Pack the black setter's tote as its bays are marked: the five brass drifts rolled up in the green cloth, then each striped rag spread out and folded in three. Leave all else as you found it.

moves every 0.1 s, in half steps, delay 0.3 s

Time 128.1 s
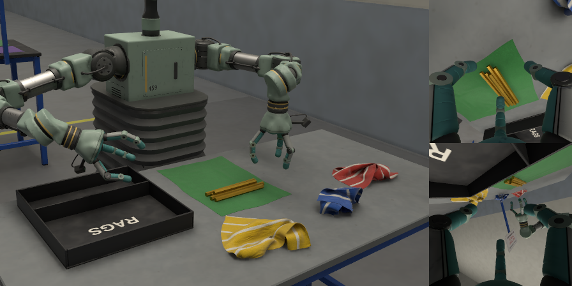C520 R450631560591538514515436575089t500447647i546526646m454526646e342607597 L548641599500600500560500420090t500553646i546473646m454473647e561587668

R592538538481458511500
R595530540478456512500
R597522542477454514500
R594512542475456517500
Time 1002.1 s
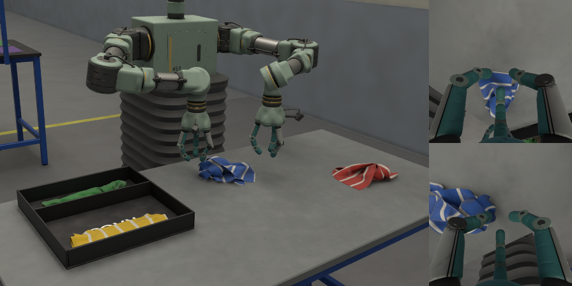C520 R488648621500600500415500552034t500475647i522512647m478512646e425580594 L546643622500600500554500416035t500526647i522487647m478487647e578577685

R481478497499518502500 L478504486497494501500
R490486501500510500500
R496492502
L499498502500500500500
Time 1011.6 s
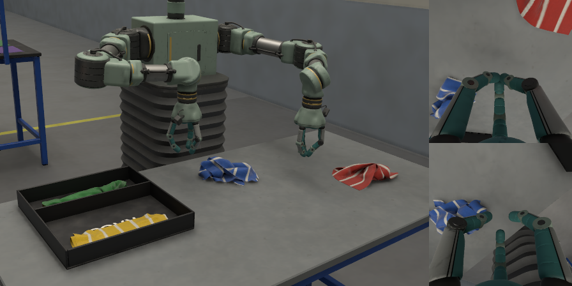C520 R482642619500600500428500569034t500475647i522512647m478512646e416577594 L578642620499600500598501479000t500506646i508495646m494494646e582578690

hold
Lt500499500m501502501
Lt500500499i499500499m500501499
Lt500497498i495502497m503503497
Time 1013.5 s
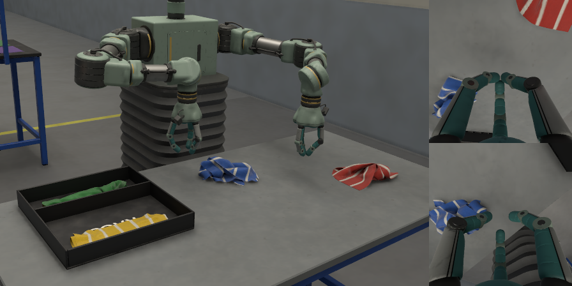C520 R482642619500600500428500569034t500475647i522512647m478512646e416577594 L574642619500600500596500473006t500511646i509494646m491493646e582577690

L422508492500536500500t500504500i504498500m495498500
L422508492500536500500t500505500i505498500m495498500
L421508494500536500500t500504500i504499500m496498500
L422508492500534500500t500504500i504499500m496498500
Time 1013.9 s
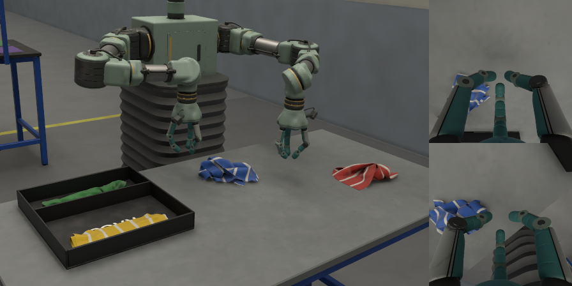C520 R482642619500600500428500569034t500475647i522512647m478512646e416577594 L561643617500600500589500455018t500517646i514490647m486491646e579578686

L422512492500534500500t500504500i504498500m496498500
L427520495499532502500
L433528500499528502500t500503500i503498500m497499500
L448528502500522500500i502499500
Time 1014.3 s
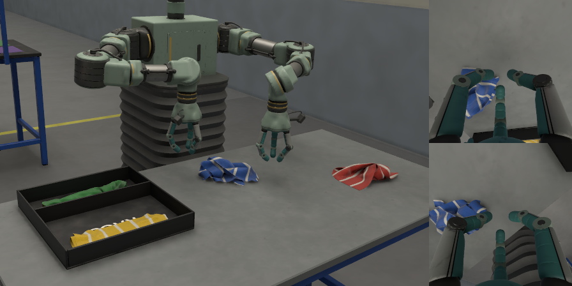C520 R481642619500600500428500569034t500475647i522512647m478512646e416577594 L547645615500600500577500436030t500523646i519489646m480488646e573579680

L463522505498516499500
L481512504
hold
hold
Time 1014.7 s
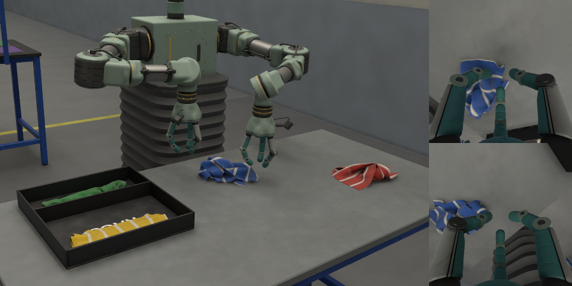C520 R481642619500600500428500569034t500475647i522512647m478512646e416577594 L538650614500600500568500427035t500526646i522487646m478487646e570581677

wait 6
L501498506500504500500
L501502506500508500500
L499506509500516500500
L498512511502524501500
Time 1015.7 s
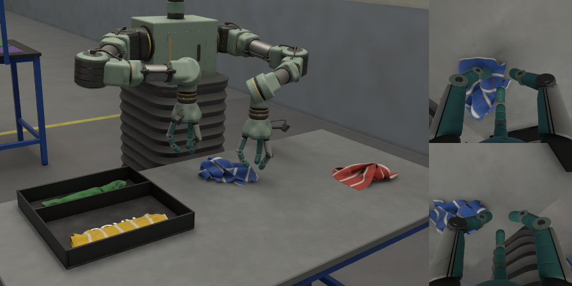C520 R481642619500600500428500569034t500475647i522512647m478512646e416577594 L536651615501600500566499425036t500526646i522487647m478487646e569582677

L497516515502532501500
L496520517499538502500
L496524517499540502500e502524504
L496528517499538502500e502522504
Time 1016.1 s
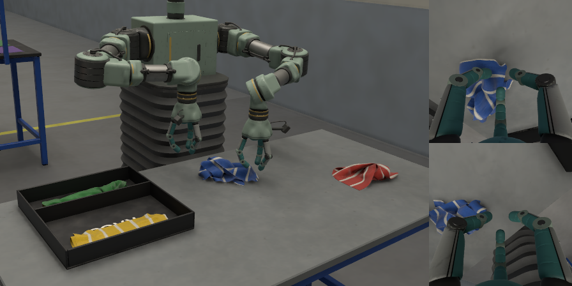C520 R481642619500600500428500569034t500475647i522512647m478512646e416577594 L536652615500600500560500420036t500526646i522487647m478487646e569582677

L497532512500526500500e496526499
L498532511500516500500
L498528506500506500500
L498520506
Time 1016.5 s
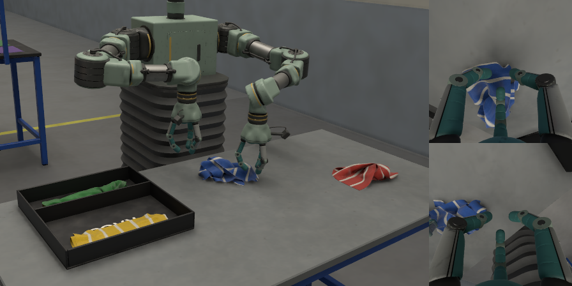C520 R481642619500600500428500569034t500475647i522512647m478512646e416577594 L536656617500600500542500409036t500526646i522487647m478487646e570585678

hold
hold
hold
L499498502
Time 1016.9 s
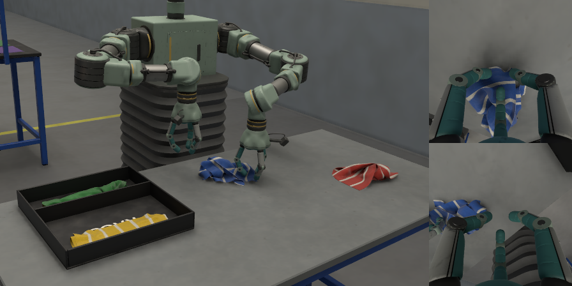C520 R481642619500600500428500569034t500475647i522512647m478512646e416577594 L535662618500600500536501407036t500526646i522487647m478487646e569588678

hold
hold
L501500503
L501502503
L501504503
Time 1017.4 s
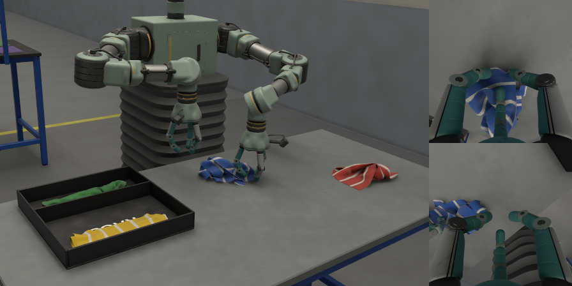C520 R481642619500600500428500569034t500475647i522512647m478512646e416577594 L535662618500600500536500407036t500526646i522487647m478487646e569588678

L501506503
L499506504
L499506504
L499506504t500496500i496502500m504502500
hold
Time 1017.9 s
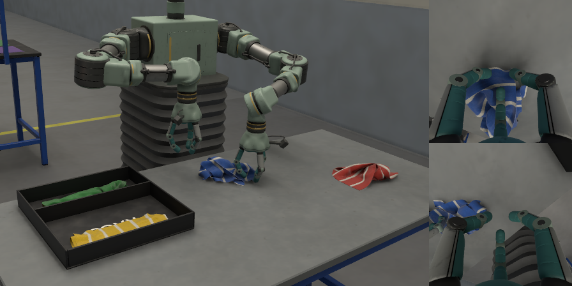C520 R481642619500600500428500569034t500475647i522512647m478512646e416577594 L535663618500600500536500407036t500526646i522487647m478487646e569589678

hold
Lt500496501i497502501m503502501
Li497502501m503502501
Lt500496501m504502501
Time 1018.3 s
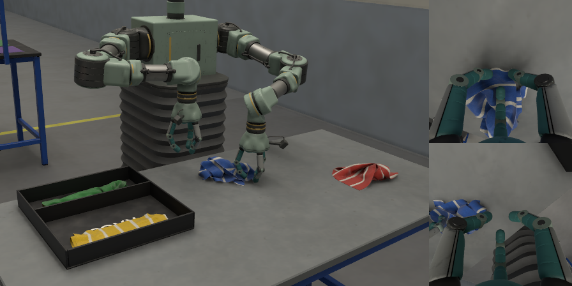C520 R481642619500600500428500569034t500475647i522512647m478512646e416577594 L535663618500600500536500407030t500523646i520488646m480489646e569589678

Lt500495500i496502500m504502500
Lt500495500i496503500m505503500
L502504504t500495500i496503500m505503500
Lt500496500i497502500
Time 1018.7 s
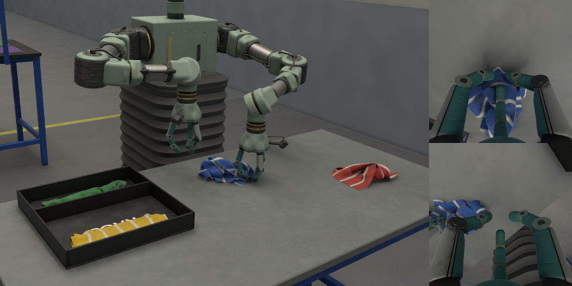C520 R481642619500600500428500569034t500475647i522512647m478512646e416577594 L535663618500600500536500407020t500518647i516490646m484491647e569589678

Lt500496500i497502500m504502500
L501504506t500496500i497502500m504502500
Lt500496500i497502500m504502500
L501506506t500495500i496503500m505503500
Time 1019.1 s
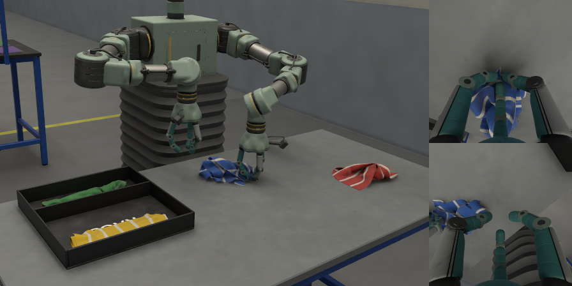C520 R481642619500600500428500569034t500475647i522512647m478512646e416577594 L535663618500600500536500407010t500512646i512493646m489494647e569589678

L501506506t500500499
L501506506t500495497i494504497m507504496
Lt500484491i482511488m519511487
L502504504t500475486i472516478m528516477
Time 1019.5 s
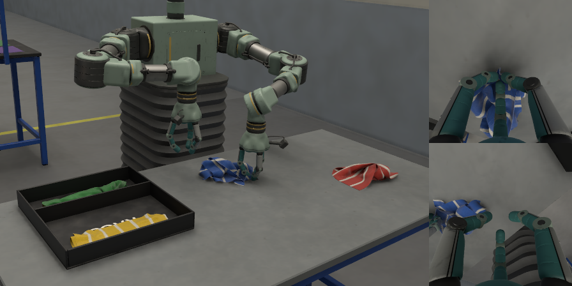C520 R481642619500600500428500569034t500475647i522512647m478512646e416577594 L535663618500600500536500407006t500510647i511493647m491495647e569589678

Lt500473483i470518474m531518473
L501504506
hold
hold
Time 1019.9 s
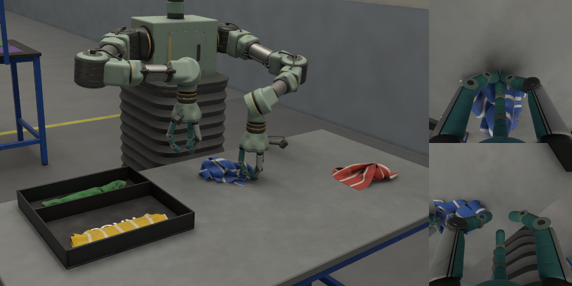C520 R481642619500600500428500569034t500475647i522512647m478512646e417577594 L535663618500600500536500407002t500508646i508494646m494495647e569589678

hold
hold
L501506506
hold
hold
hold
L501504506
hold
hold
L501506506
hold
hold
L501504506
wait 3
L501500506
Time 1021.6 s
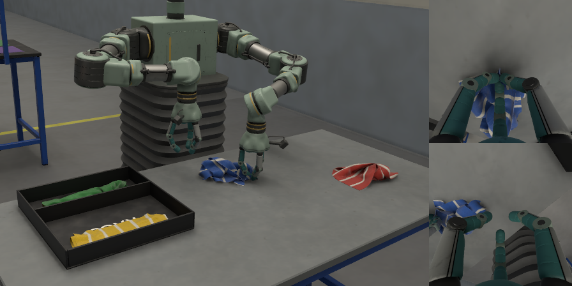C520 R481642619500600500428500569034t500475647i522512647m478512646e417577594 L535663618500600500536500407001t500508646i508494646m494494647e569589678

L504496505500498500500
L507486504500496500500
L511474502500494500500
L513462502500492500500
L519454500500490500500
L531454504500486500500
L544458505500482500500
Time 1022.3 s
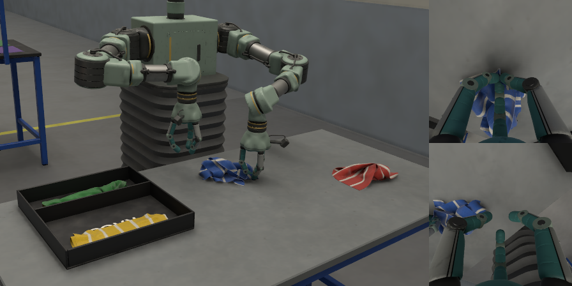C520 R482642619500600500428500569034t500475647i522512647m478512646e417577594 L536662618500600500538500407001t500508646i508494646m494494647e570588679

L556464505500480500500
L563468505500476500500
L568470509501476498500
L571468508501474498500
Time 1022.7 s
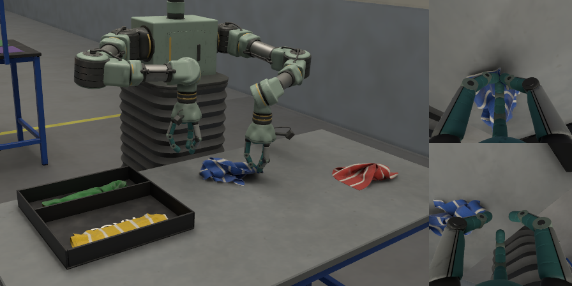C520 R481642619500600500428500569034t500475647i522512647m478512646e416577594 L540655618500600500544500410001t500508646i508494646m494494647e572584680

L574468507500472500500
L577468507500472500500
L578466508500470500500
L581466507500470500500
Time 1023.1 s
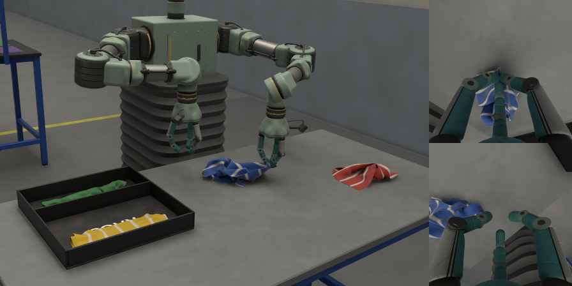C520 R482642619500600500428500569034t500475647i522512647m478512646e416577594 L551650619500600501556500417001t500508646i508494646m494494647e576580684

L581466507498470499500
L580466509498472499500
L576466509500472500500
L571468508500474500500
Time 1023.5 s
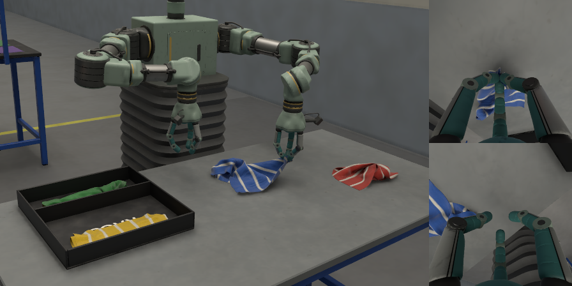C520 R482642619500600500428500569034t500475647i522512647m478512646e416577594 L564645619500600501569501427001t500507646i507494646m494494647e580577687

L558474507500478500500
L542482506501484498500
hold
hold
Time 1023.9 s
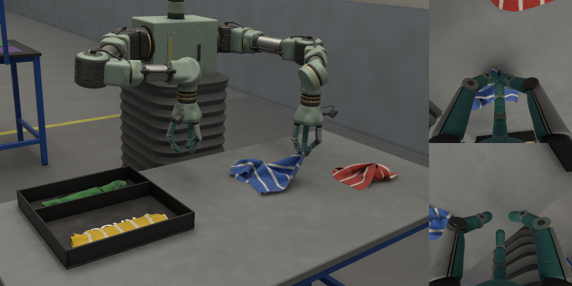C520 R482642619500600500428500569034t500475647i522512647m478512646e416577594 L577640620500600500579501439001t500507646i507494646m494495647e583574690

hold
L501496503
hold
hold
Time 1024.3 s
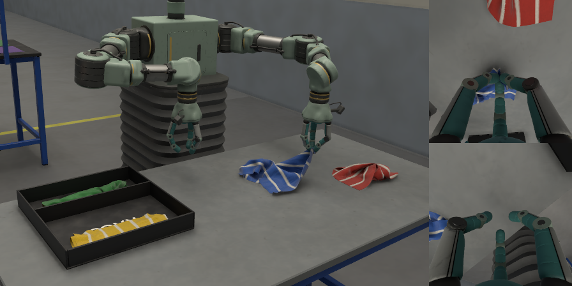C520 R482642619500600500428500569034t500475647i522512647m478512646e416577594 L582638620500600501583500445001t500507646i507494646m494495647e583573691

hold
R506496502500504500500
R514496497500508500500
R529498492500516500500 L499500504
R543498485500522500500 L499502504
R560498482500530500500 L501504506
R573498476500536500500 L504504505497500501500
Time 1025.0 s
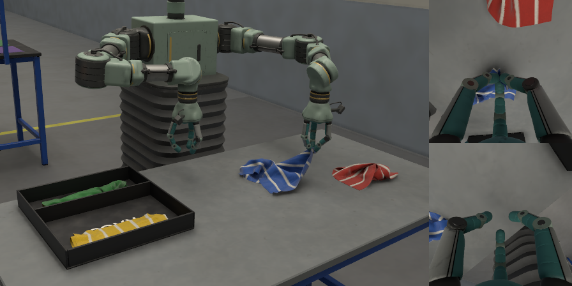C520 R482642619500600500429500570034t500475647i522512647m478512646e417577594 L582638620500600501583500445001t500507646i507494646m494495647e583573691

R580496473500540500500 L504504505
R582496472500542500500t500499500 L503504507
R581496471500544500500 L503504507
R581498471498544499500 L501504506
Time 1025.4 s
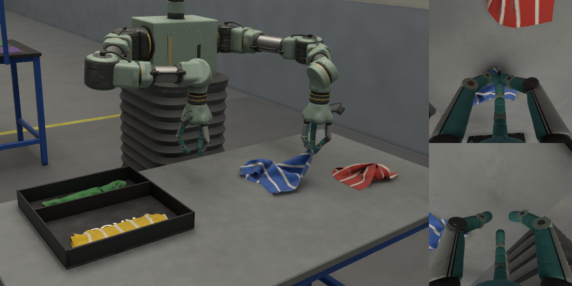C520 R491642616500600500440500580034t500475647i522512647m478512646e424578594 L582639621500600501583500445001t500507646i507494646m494495647e583573691

R581498471498542499500 L501504506
R582498472498542499500 L501504506
R582498472500542500500 L501504506
R582498472500542500500 L501504506
